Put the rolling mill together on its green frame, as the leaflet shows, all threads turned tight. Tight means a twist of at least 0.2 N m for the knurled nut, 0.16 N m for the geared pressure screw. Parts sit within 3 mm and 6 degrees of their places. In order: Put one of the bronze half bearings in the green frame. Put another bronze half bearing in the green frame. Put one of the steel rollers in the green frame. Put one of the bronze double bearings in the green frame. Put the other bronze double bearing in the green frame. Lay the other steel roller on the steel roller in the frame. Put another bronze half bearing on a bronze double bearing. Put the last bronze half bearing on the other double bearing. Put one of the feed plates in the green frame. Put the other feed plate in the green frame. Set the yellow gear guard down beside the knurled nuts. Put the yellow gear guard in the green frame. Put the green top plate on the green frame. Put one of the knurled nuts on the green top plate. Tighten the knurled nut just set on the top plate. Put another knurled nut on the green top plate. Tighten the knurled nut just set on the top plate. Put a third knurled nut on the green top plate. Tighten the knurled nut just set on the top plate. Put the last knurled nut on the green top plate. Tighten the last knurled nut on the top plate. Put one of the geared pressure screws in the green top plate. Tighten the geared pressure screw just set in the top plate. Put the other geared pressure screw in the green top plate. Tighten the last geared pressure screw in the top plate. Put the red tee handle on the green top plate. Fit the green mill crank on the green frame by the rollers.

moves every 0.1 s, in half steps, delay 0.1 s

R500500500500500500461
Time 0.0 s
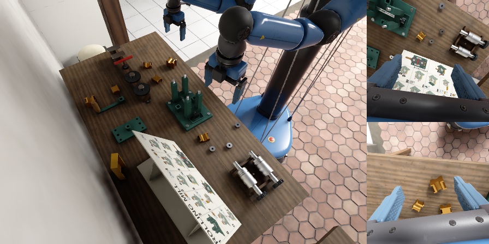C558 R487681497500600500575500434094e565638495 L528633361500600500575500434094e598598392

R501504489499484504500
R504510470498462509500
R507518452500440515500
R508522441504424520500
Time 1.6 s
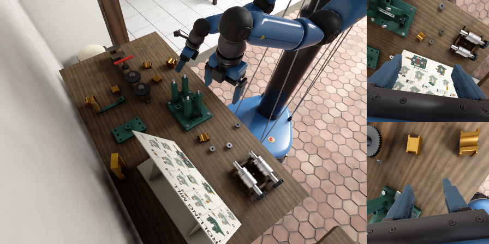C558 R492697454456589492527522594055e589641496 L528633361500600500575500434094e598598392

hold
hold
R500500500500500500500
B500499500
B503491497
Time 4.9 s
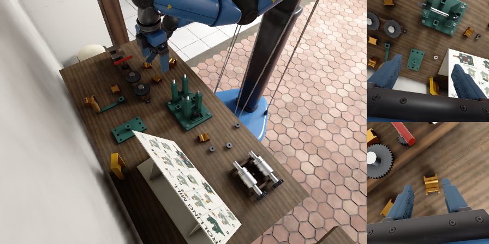C558 R450701478444583495491500600055e551641523 L474633395500600500567500426094e547598419

R500498500500500500500
R501502502
R501520504499500498500
R502540508
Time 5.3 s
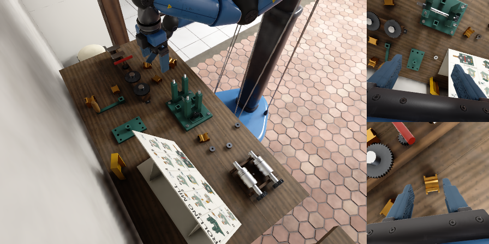C558 R451702479444583495491500600055e551641523 L474633396500600500567500426094e547598418

R500546508
R502546506
R501538502
R501530502500500500460
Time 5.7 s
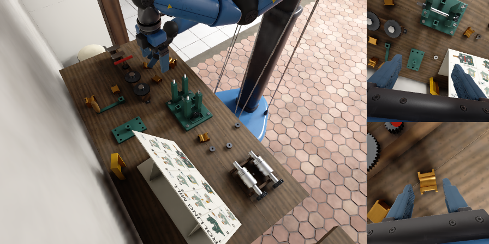C558 R451712480445583495491500600055e550641522 L474633396500600500567500426094e547598418

R500518500500500500460
R502508499500500500460
hold
R500500500500500500460
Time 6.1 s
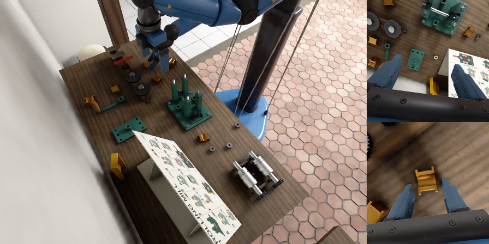C558 R451715480445583495491500600045e548641522 L474633396500600500567500426094e547598419

R500498500500500500462
hold
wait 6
R501498502
hold
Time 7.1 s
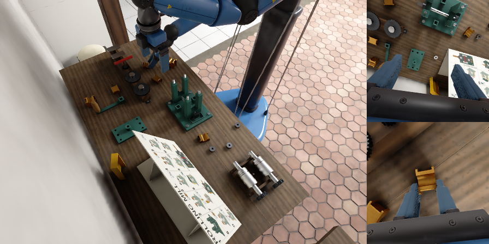C558 R451715480445583495491500600033e548641522 L474633396500600500567500426094e547598419

hold
hold
R509478487500496500500 L522504490494496514500
R519458474500494500500 L545510477489490528500
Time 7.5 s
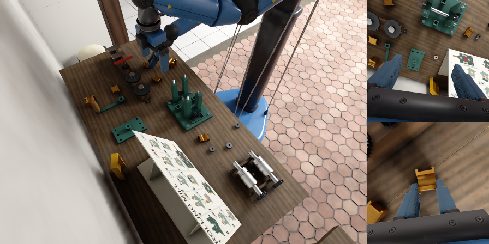C558 R451715480445583495490500600033e548641522 L474633395499600499567500426094e547598418

R537444456500490500500 L572514467487486529500
R552442441500486500500 L590516459488484522500
R557442431500484500500 L598520457490482517500
R556444428499482498500 L598520457491482513500
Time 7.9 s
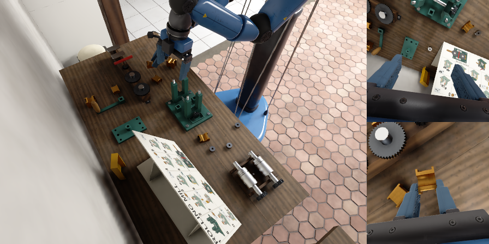C558 R460703469446583490482500598033e552641525 L491636388480597489574508433094e564618420

R554446428499482498500 L596520458494482508500
R554446428499482498500 L596522458495480506500
R554444428499482498500 L598522457497480503500
R556442428500482500500 L600520459499482502500
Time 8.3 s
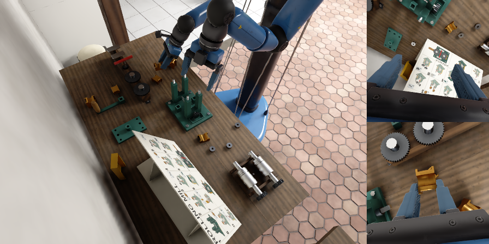C558 R472691454449584483469500595033e552641526 L512641379475595481582511444094e582630421

R558444427500482500500 L599520459501482502500
R556444428498482501500 L595520462502482501500
R554442428498484501500 L577516470502486501500
R554444428500484500500 L554512478502490499500
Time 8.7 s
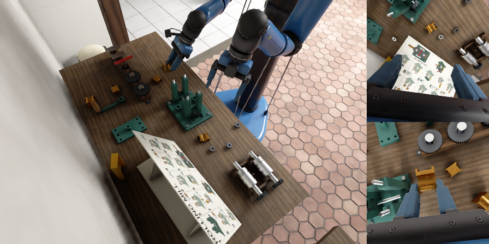C558 R485679438451584476457500590033e549641523 L533645370476595479589513456094e596636423

R554458428498482501500 L530506489
R552478433498484501500 L510502497500498500500
R535506455500490500500 L502500499
R515528479500494500500
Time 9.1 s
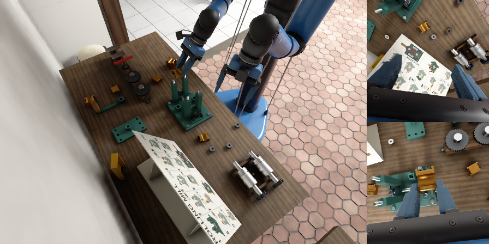C558 R496672423454584470447500585033e546641516 L538646368476595479590514459094e601637424

R505528494
hold
hold
R501498502
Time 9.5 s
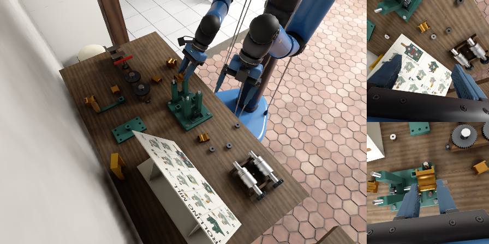C558 R497676422454584470445500584033e546641515 L538646368476595479590513459094e601637424

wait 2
R500500500
R498504501
R496508501
R496510501502500499500
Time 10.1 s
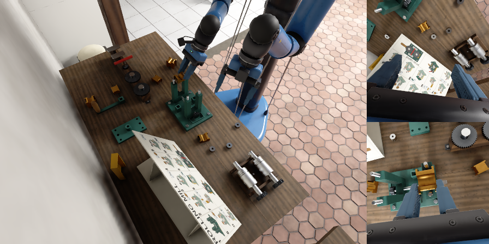C558 R497677422454584470445500584033e546641515 L538646368476595479590513459094e601637424

R496510501
R496508499501500498500
R498506501
R502506499
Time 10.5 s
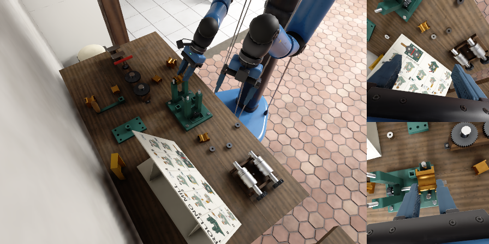C558 R496679422455585471445500584033e546641515 L538646368476595479590513459094e601637424

R502508499
R500508500
hold
hold
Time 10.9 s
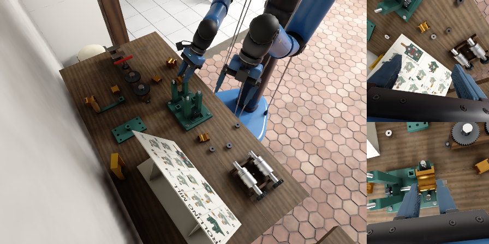C558 R496681422456585471445500584033e546641515 L538646368476595479590513459094e601637424

R500522500
R500546500
R500558500
R500558500
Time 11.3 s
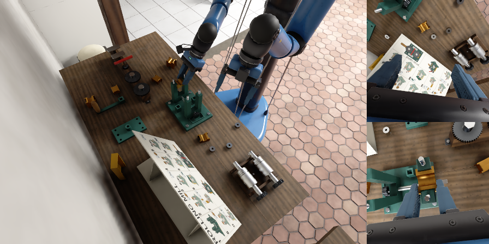C558 R496687422456585471445500584033e546641515 L539646368476595479590513459094e601637424

R500558500
R500554500
R498540501
R500524500
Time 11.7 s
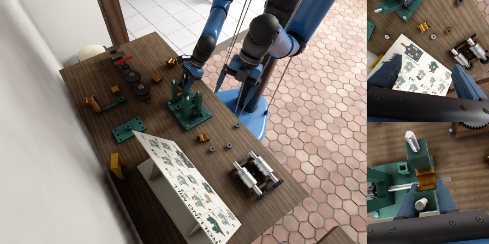C558 R496700422456585471445500584033e546641515 L538646368476595479590513459094e601637424

R500510500
R500506500500500500500
hold
hold
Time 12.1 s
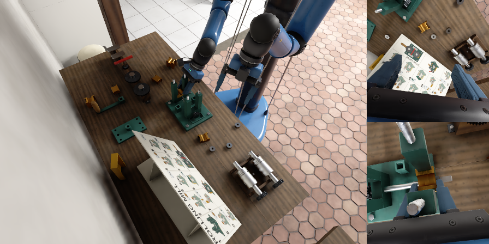C558 R496702422455584470445500584033e546640514 L539646368476595479590513459094e601637424

R499500498500500500500
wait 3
R500498500
hold
hold
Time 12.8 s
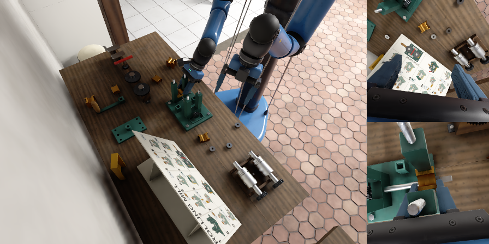C558 R496702422455584470445500584033e546641515 L539646368476595479590513459094e601637424

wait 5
R500500500500500500510
R500500500500500500508
hold
hold
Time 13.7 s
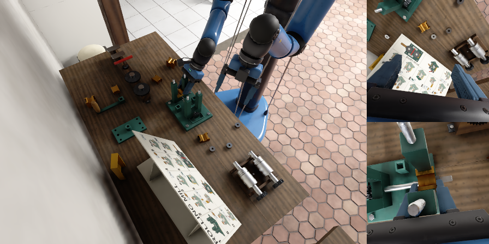C558 R496702422455584470445500584033e546641515 L539646368476595479590513459094e601637424

R502498501 L498502501500502500461
R511482509502500499500 L492524500497512503500
R521462517 L483552499492522509500
R529444521 L479576498487532514500
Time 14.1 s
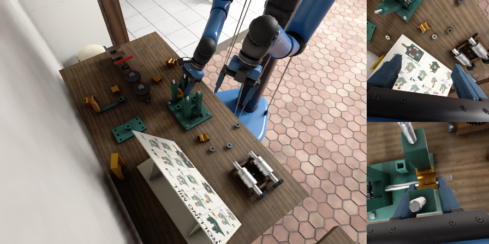C558 R497701422455584471445500584041e546641515 L537648368475594479588514455094e602637425

R531432520 L475590499484540517500
R521416517499502498500 L470596498482542518500
R507406510499506496500 L470598496478542519500
R490422522493528483500 L470600496476542517500
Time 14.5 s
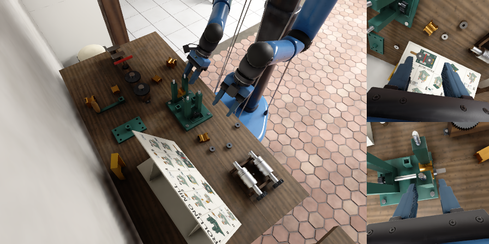C558 R502685427455584471446500584041e548641521 L532667368459589479571516431055e611640432

R474446539487552468500 L470598496476540517500
R465472554483570461500 L472594498474538518500
R463492559484578459500 L474588497473534516500
R461502561488582460500 L479572500477526513500
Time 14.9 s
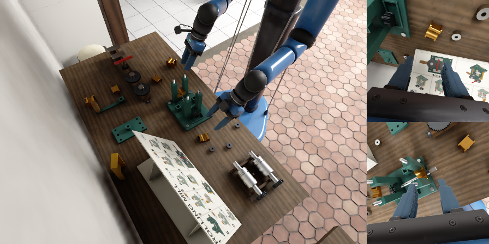C558 R498673434464590477479516596041e548641520 L525689367441578479544509411055e615641436

R463502561491582463500 L485550498482520511500
R463502561494584466500 L491528498
R463502561499584467500 L498508499496504501500
R465502558502582470500 L500500500
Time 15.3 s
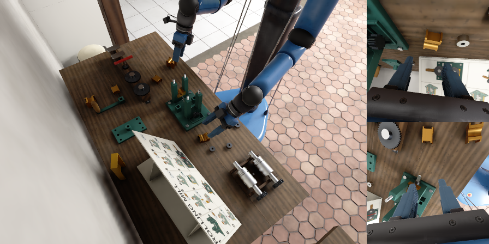C558 R490673448480597487545521587041e545641518 L522701366433571479530501405055e615640435

R468500555505580474500
R473500545507564479500
R480500533506546486500
R490500517505526494500
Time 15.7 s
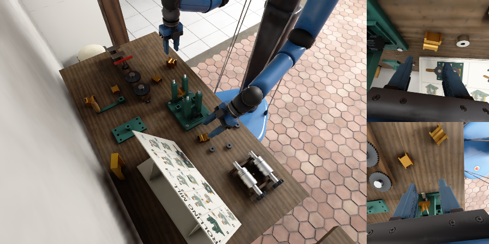C558 R483674460496600497588505548041e540640514 L522701366433571479529500404055e615640435

hold
hold
hold
R500500500500500500500
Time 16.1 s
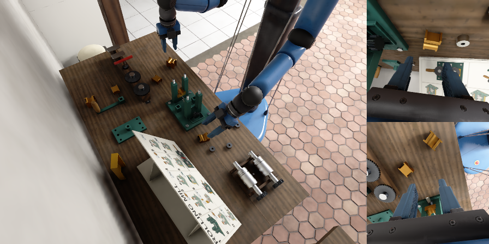C558 R482674462498600499593502537041e539640513 L522701366433571479529500404055e615640435

hold
L498508501
L497528497501498502500
R500498500 L496544495
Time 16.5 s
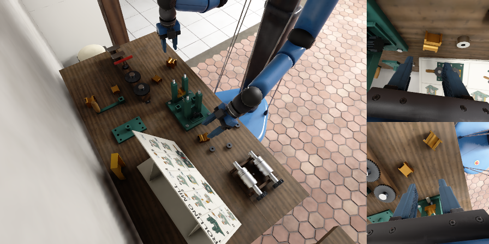C558 R482674462498600499593502537041e539640513 L521702366433571479529500404055e614640435

L497548497
L498542499
L500534500
L502524501500498500460
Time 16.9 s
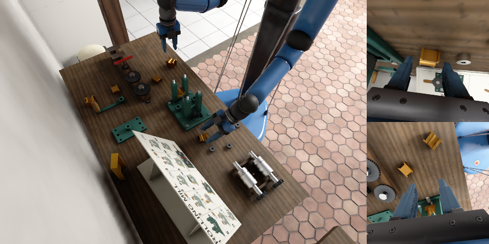C558 R481674462498600499593502537041e539640513 L521712366432570479530500405055e611640432

L500512500500498500460
L500506500500500500460
L500500500500500500460
L501500502500500500467
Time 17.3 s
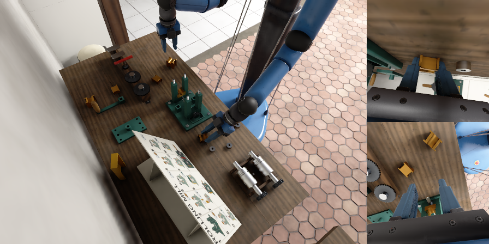C558 R481674462498600499593502537041e539640513 L521715366432570478531500405033e610640431

hold
L500500500
hold
hold
R500500500
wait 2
L500470500
L500436500
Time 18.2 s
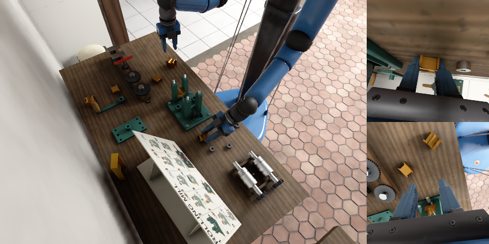C558 R481674462498600499593502537041e539640513 L521715366432570478531500405033e610640431

L498410501
L500398506500500500500
L493396521500496500500
L486402537500492500500
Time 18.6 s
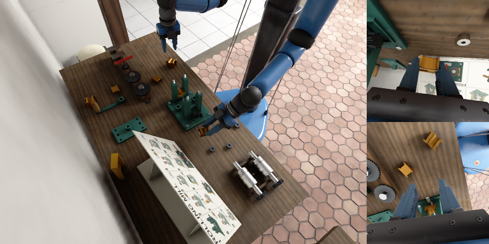C558 R481674462498600499593502537041e539640513 L521698366433571478531500405033e615640436

L479418558500486500500
L473432574501482502500
L470442584501482502500
L470446584501482502500
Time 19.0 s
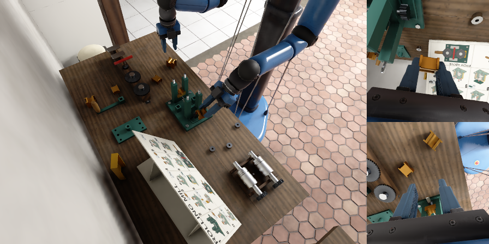C558 R481674462498600499593502537041e539640513 L517679378436571472541500409033e620641441

L472462583499480502500
L474482576501482502500
L483512549501490502500
L493534519500496500500
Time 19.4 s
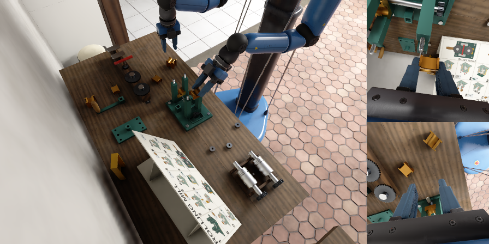C558 R481674462498600499593502537041e539640513 L511671396440571462553500415033e621641442

L499528504
hold
hold
hold
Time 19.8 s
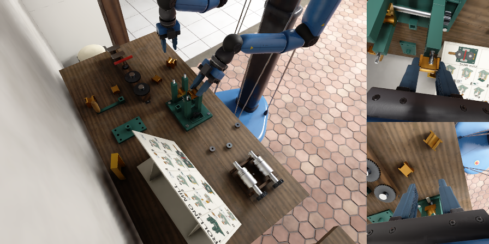C558 R481674462498600499593502537041e539640513 L510676398441571461555500416033e621641442

hold
L502502499
L504508499
L504510499
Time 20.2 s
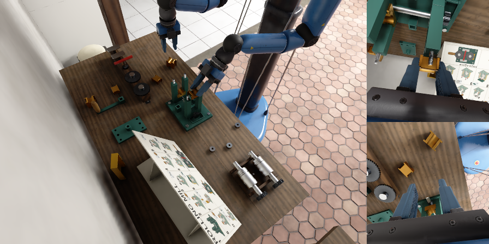C558 R481674462498600499593502537041e539640513 L510677398441571461555500416033e622641442

L502508501
L502508501
L502510501
L502512501
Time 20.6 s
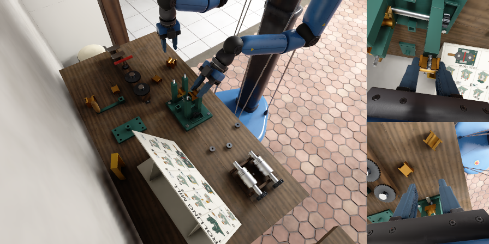C558 R482674462498600499593502537041e539640513 L510678398440570461555500416033e622641442

L500498500
hold
L498500499500500500500
hold
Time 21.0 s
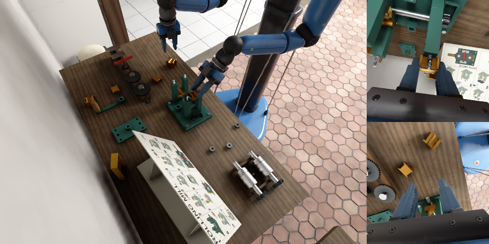C558 R481674462498600499593502537041e539640513 L510678398441571461555500416033e622641442

L502498501
hold
L502496501
L502488501
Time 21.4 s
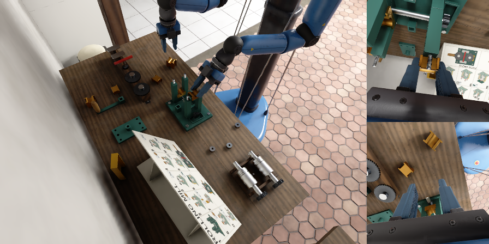C558 R482674462498600499593502537041e539640513 L510678398441570461555500416033e622641442

L502486501502502499500
L502492501
L502496501500500500500
hold
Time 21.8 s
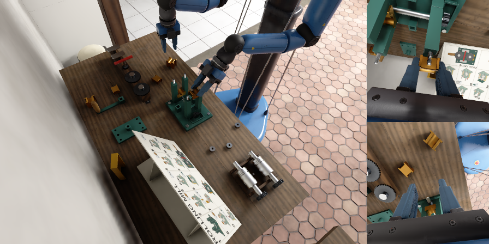C558 R481674462498600499593502537041e539640513 L511677398441571462554501416033e622641442

L500498500
L498500501
L498504501498500501500
L498508499
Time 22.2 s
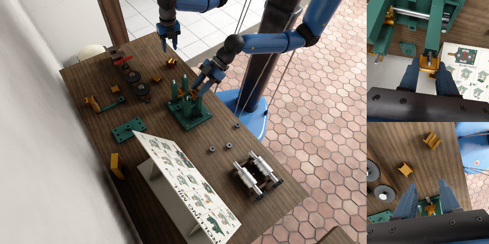C558 R481674462498600499593502537041e539640513 L510677398441571462555500416033e622641442

L498510499
L500508500
L502508501
L502512501
